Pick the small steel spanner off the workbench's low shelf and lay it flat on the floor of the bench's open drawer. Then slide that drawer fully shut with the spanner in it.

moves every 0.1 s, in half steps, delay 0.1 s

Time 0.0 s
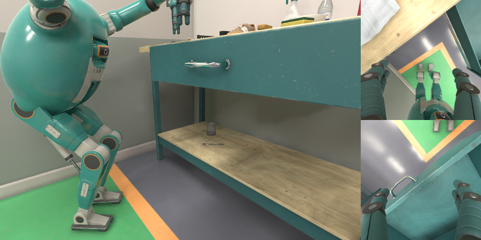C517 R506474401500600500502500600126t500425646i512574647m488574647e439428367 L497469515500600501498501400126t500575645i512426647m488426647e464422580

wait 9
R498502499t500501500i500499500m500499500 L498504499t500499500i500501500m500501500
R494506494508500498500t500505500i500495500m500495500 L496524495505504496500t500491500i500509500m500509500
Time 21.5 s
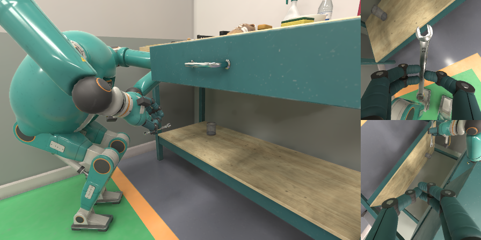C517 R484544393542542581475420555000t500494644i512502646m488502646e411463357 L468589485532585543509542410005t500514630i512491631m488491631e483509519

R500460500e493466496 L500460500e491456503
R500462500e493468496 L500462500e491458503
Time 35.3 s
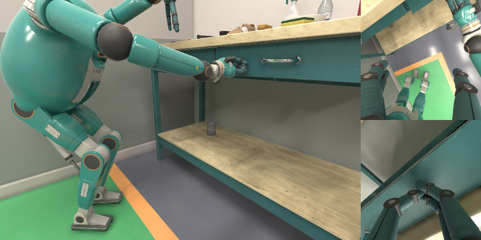C517 R568511462580494560449441562000t500499642i512498643m488498644e460492389 L497473470512597520514518403126t500576646i512426646m488426647e471425530

R520498510
R509500504t500521486
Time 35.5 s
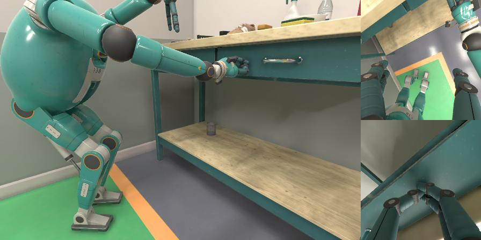C517 R571511464580493559449441562000t500499642i512498644m488498644e462493392 L497473470512597520514518403126t500576646i512426646m488426647e471425530

hold
hold
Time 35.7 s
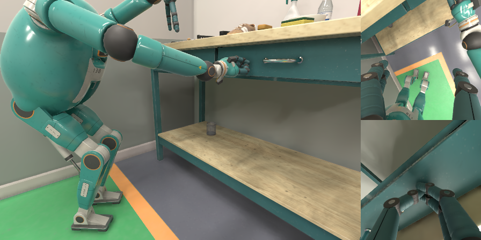C517 R571511464580493559449441562000t500499642i512498643m488498644e462492393 L497473470512597520514518403126t500576646i512426646m488426647e471424530

R508502505
R513502509
hold
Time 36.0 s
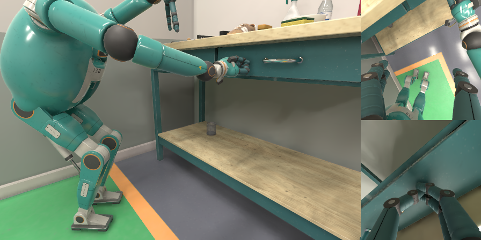C517 R571511464580493559449441562000t500499642i512498643m488498644e463492393 L496473469512597520514518403126t500576646i512426646m488426647e471425530

hold
hold
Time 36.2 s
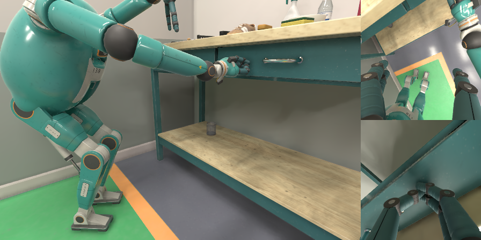C517 R571511464580493559449441562000t500500642i512498643m488498644e463492393 L496473469512597520514518403126t500576646i512426646m488426647e471425530

Ri500484491
R510502506
R500502500
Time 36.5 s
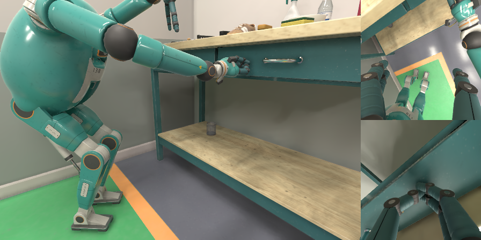C517 R571511464580493559449441562000t500500642i512498643m488498644e463492393 L496473469512597520514518403126t500576646i512426646m488426647e471425530

R486502489
R467502477t500520486
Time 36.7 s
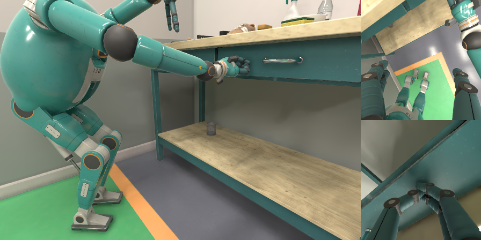C517 R571511464580493559449441562000t500500642i512498643m488498644e463492393 L497473470512597520514518403126t500576646i512426646m488426647e471425530

R455500466t500519487i500484491m500484491e463508450
R448500462t500501501i500503502m500503502
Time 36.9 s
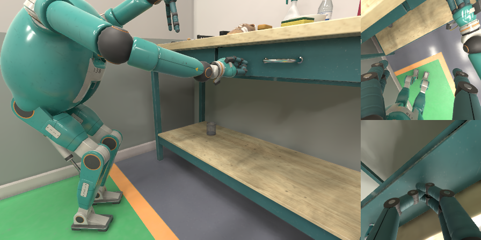C517 R567511461580493559449441563000t500500642i512498643m488498644e460494389 L497473470512597520514518403126t500576646i512426646m488426647e471425530

R448500462t500461511i500544510m500536510
R452502467t500429505i500567505m500563506
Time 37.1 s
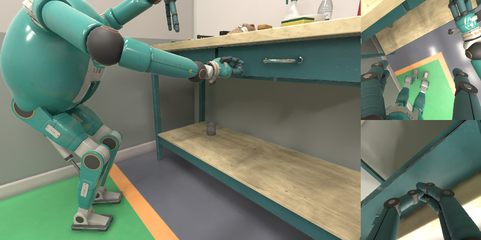C517 R561511457581493559449441563000t500498643i512500645m488500645e455495383 L497473470512597520514518403126t500576646i512426646m488426647e471424530

R461500472t500433502m500569500
R478502486t500457494i500544493m500548494
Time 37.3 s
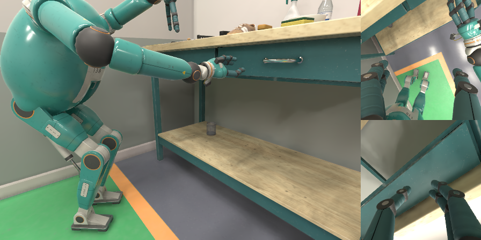C517 R556511453581493559449441563068t500455653i512542654m488538654e451495378 L497473470512597520514518403126t500576646i512426646m488426647e471424530

R493500496t500480494i500522494m500525494
Rt500491497
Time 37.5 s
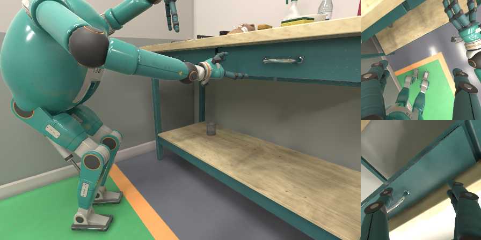C517 R555511452581493559449441563119t500430648i512566649m488567649e448496376 L497473470512597520514518403126t500576646i512426646m488426647e471424530

R500500500
hold
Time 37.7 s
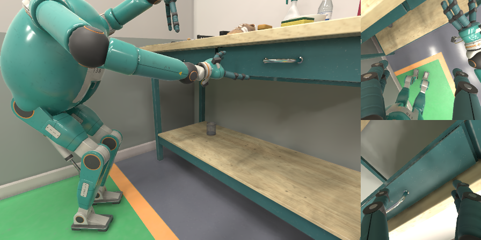C517 R555511452581493559449441563126t500425646i512573647m488573647e448496376 L497473470512597520514518403126t500576646i512426646m488426647e471424530

Rt500501500
Rt500501500
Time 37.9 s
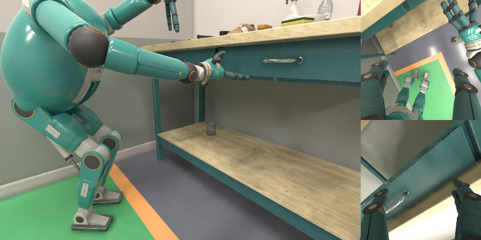C517 R555511452581493559449441563126t500424645i512574647m488573647e448495376 L497473470512597520514518403126t500576646i512426646m488426647e471424530

hold
hold
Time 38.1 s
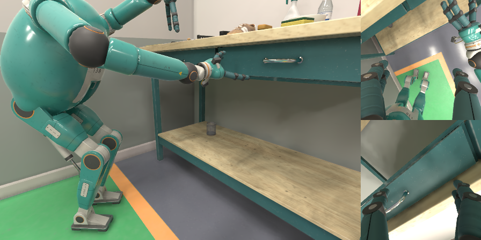C517 R555511452581493559449441563126t500425646i512574647m488573647e448495376 L497473470512597520514518403126t500576646i512426646m488426647e471424530

hold
hold
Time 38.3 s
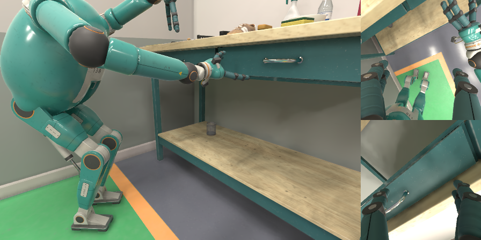C517 R555511452581493559449441563126t500425646i512574647m488573647e448495376 L497473470512597520514518403126t500576646i512426646m488426647e471424530

hold
hold
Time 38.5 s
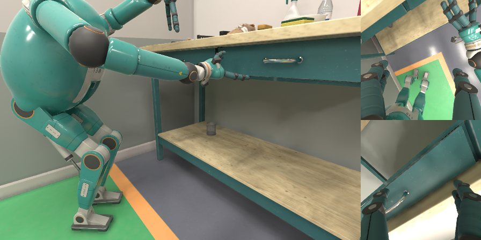C517 R555511452581493559449441563126t500425646i512574647m488573647e448495376 L497473470512597520514518403126t500576646i512426646m488426647e471424530

done
